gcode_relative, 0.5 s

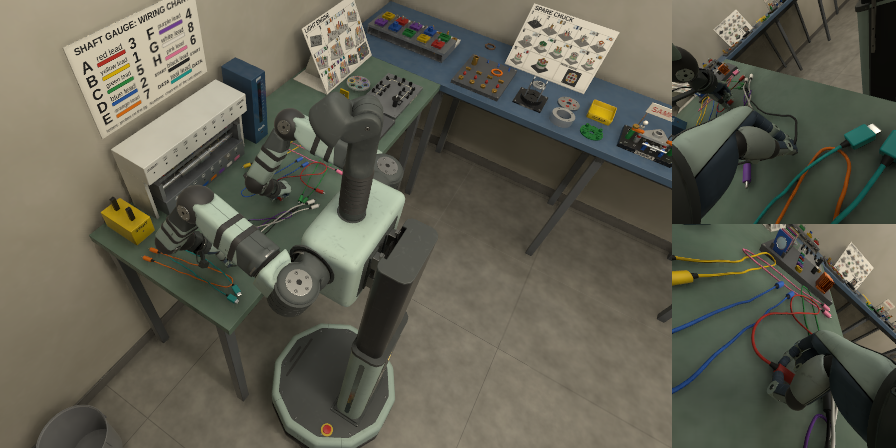R 457 -255 864, 20 -5 -98, -27 -96 0, 3, tips 14 26 91, 16 46 93, 6 38 53, -8 36 47. L 402 87 895, -25 7 -97, 25 97 0, 0, tips 11 -37 105, 14 -43 105, 5 -38 53, -8 -36 47. Base. Camera -198 620 2106, 26 -56 -79, -85 -51 8

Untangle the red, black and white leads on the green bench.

T1 G91 G1 X1.0 Y-2.5 Z-0.1 A0.0 B0.0 C0.0 S0.0
